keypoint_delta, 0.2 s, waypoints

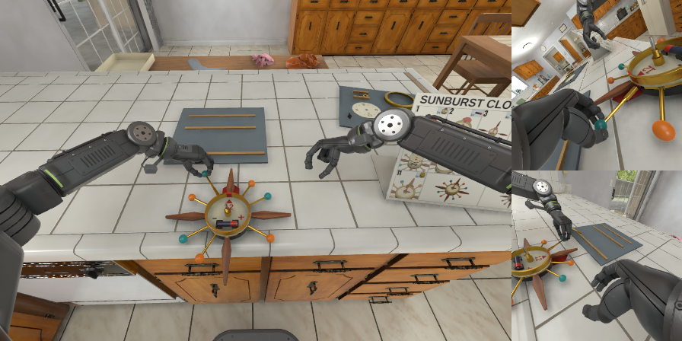R 159 426 370, -35 87 -35, -55 11 82, 31, tips 13 17 104, 19 61 105, 5 61 105, -8 34 55, -18 33 50. L -160 504 425, 23 97 -3, -93 21 -29, 15, tips 13 -26 104, 20 -52 105, 5 -54 105, -8 -34 49, -17 -32 46. Base. Head -1 49. Camera 544, 0 76 65, 100 0 0

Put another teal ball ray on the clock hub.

R500500502503499493498501500t500499500i500499500m500499500r500500500l500500499 L501507499513497503486503495t501488496i499506498m500508497r500500500l500500500 B500500499 E496499
